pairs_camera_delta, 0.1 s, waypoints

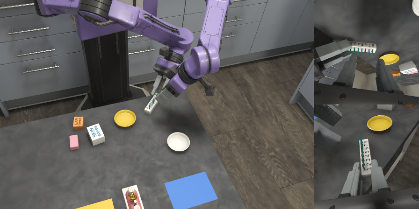R 4 -38 1090, -39 92 -5, -89 -37 25, 21. L 21 -33 999, -53 44 73, -44 59 -67, 40. Camera 1643, 5 -65 -76

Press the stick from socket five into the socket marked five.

R: position x=+0 y=-1 z=-1 rotation rx=+0.1 ry=+0.0 rz=-0.1 grip=-4 | L: position x=+20 y=-7 z=-19 rotation rx=+0.2 ry=+0.1 rz=+0.3
